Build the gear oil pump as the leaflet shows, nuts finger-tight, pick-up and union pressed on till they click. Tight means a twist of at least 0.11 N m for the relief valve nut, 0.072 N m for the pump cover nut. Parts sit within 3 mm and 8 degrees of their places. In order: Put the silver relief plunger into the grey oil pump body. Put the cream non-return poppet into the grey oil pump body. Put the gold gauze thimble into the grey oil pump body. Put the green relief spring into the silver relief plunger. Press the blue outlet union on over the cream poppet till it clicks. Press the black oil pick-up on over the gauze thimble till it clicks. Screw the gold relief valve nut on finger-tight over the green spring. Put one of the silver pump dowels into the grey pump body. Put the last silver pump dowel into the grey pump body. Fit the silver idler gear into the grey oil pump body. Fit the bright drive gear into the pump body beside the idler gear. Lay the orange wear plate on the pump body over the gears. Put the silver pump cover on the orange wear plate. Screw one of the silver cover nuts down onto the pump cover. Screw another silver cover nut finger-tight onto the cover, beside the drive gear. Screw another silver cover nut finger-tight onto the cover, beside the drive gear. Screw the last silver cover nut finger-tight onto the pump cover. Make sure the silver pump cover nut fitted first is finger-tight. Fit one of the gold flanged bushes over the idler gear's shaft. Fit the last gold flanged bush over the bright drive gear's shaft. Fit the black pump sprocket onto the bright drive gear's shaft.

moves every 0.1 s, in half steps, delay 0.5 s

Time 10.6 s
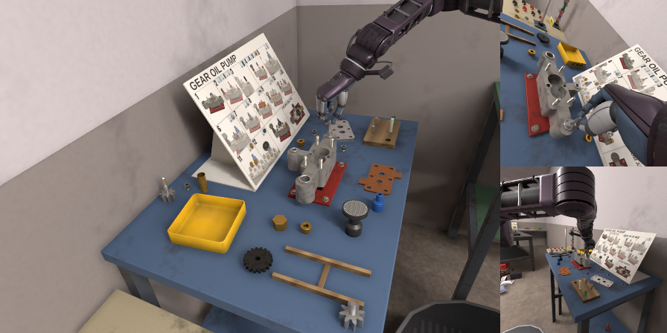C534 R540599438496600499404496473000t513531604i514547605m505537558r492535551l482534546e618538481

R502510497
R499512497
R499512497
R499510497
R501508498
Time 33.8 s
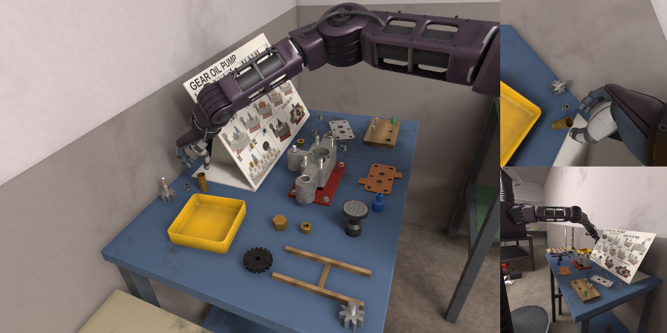C534 R458609414507599516409500542033t513516604i520562605m506562605r492534555l483533550e540541409

R503502499e501510503
Re501502503
hold
hold
hold
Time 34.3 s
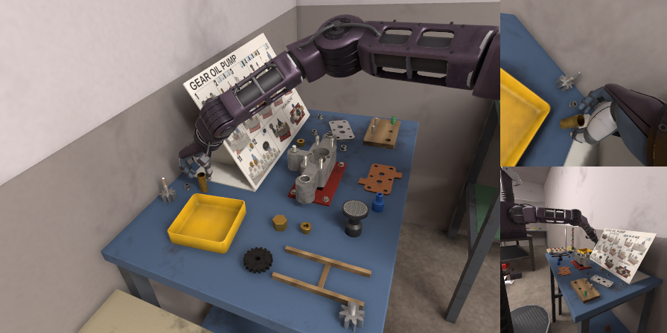C534 R458615414507599516409499542033t513516604i520562605m506562605r492534555l483533550e538545408

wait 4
R504498498t500506500i500495500m500495500
R503498499
Ri500495500
Rt500504500i500495500m500495500
Rt500504500i500495500
Rt500504500i500495500m500495500
Rt500504500i500495500m500495500
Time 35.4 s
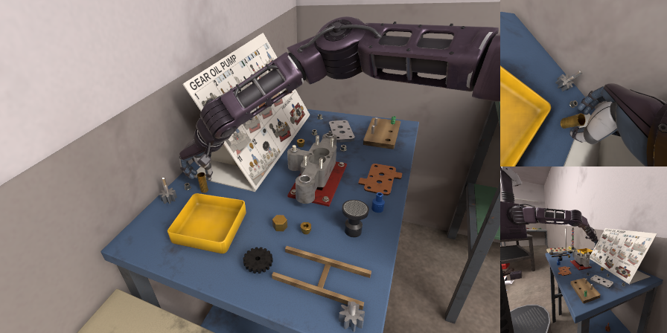C534 R459616414507599516409499542028t513519604i520560605m506560605r492534555l483533550e539546409

Rt500499500m500495500
Rt500504499i500498499m500499499
Rt501508498i500498499r500500498l500500498
hold
Rt501508498i499497499m499497499r500500497l500500498
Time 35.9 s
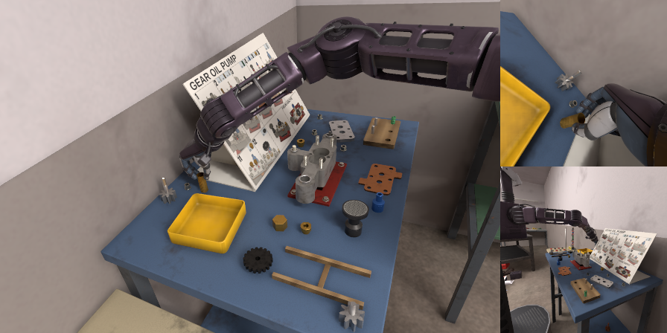C534 R459616415507599516409499542016t513525605i520553606m506554605r492534555l483533550e539547409

Ri499496499l500500498
Rr500500498
Rm500497499r500501498l500501498
hold
hold
